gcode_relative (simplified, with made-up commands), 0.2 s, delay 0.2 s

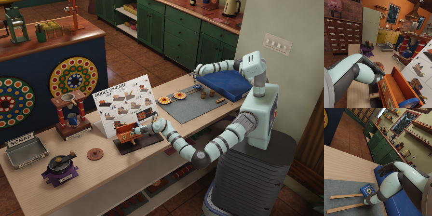R 598 -374 921, 15 -15 -98, 44 -87 20, 70, tips 12 -2 104, 18 81 105, 4 80 105. L 642 435 974, 74 -35 -57, -43 -90 0, 0, tips 10 -38 103, 19 -40 105, 3 -43 105. Base. Camera -72 1488 2088, 36 -71 -60, -88 -48 4

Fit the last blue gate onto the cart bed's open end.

T1 G91 G1 X-0.8 Y-18.1 Z-14.5 A2.9 B4.5 C-6.2 S70.2
